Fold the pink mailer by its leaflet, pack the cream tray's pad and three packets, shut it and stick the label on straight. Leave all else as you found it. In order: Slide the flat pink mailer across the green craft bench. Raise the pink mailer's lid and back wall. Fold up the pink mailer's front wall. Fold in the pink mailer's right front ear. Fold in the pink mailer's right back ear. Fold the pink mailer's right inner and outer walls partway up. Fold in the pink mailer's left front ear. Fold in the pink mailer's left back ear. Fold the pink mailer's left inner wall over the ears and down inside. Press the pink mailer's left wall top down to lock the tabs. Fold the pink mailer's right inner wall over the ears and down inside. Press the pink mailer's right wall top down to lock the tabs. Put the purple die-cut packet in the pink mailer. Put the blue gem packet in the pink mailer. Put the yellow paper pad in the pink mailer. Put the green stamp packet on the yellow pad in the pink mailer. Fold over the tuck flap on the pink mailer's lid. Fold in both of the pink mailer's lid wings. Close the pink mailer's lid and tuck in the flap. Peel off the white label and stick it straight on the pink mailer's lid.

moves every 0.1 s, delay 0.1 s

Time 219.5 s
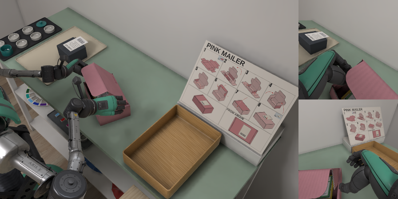C548 R462737464503579561597483518062t515507624i521585625m504584625r488584622l472586609e445698344 L432753519582557507509500400000t515465625i521449626m504450624r487447621l473452610e314745510

R503475522488474484500l500501500
R491480532489476482500e514493524
R479486541491477480500e517498536
R468490550492478479500e518503548
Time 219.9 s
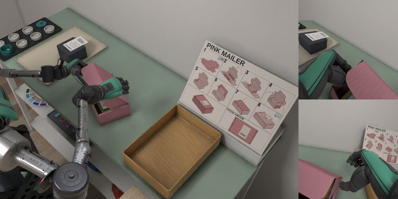C548 R462729472502587549581469550061t515509624i521585625m504584625r488585622l472587609e448695349 L432753519582557507509500400000t515465625i522450625m504450625r487447621l473452610e314745510

R462494554493480479500e516505556
R459494556494480478500e512503561
R463496549495482480500e507500554
R478497529497489488500
